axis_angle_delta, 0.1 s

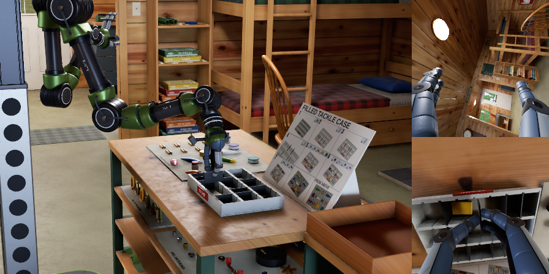R 457 -563 86, 0 5 -100, -1 100 5, 0, tips 0 -7 144, 12 7 146, -12 7 146. L 410 586 433, 64 71 29, 19 22 -96, 126, tips 0 75 145, 12 -74 147, -12 -74 147. Base. Camera -250 -2331 718, 35 90 -26, 93 -36 1

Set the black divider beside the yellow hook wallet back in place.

right position: 0.0 2.2 0.1; rotation: 0.75 0.66 -0.06 0.1; gripper: 0.0; thumb: 0.0 1.8 -0.9; index: 0.0 -1.5 -0.7; middle: 0.0 -1.5 -0.7
left position: 0.0 0.0 0.0; rotation: -0.86 0.50 -0.08 0.1; index: 0.0 0.0 0.0; middle: 0.0 0.0 0.0
base: 0.0 0.0 0.0
